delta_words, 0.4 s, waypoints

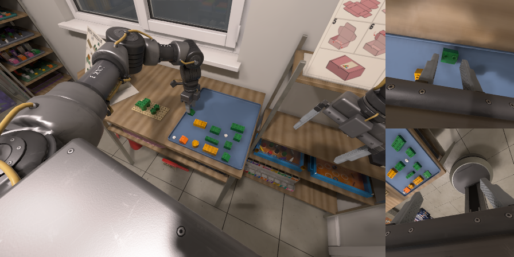R 325 335 218, -21 98 7, 64 18 -75, 110. L -10 575 583, 0 100 0, 50 0 87, 41. Camera 621, 0 79 61, 100 0 0

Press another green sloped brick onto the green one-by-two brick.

R right 0 L down 22 tipaway 0
